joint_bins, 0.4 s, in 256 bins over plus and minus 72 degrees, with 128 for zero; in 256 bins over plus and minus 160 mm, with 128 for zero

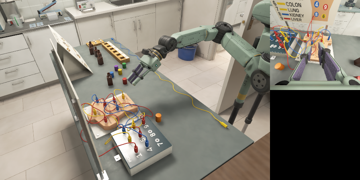R joints 107 105 -82 108 -68 32 -8, 730 -336 147, 86 9 -50, 12 -99 3, 21. Torso joints 568. Base. Camera 1032 283 611, -35 -71 -60, -87 49 -7

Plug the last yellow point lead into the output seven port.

122 123 138 102 149 173 89 44 128 128 128 128
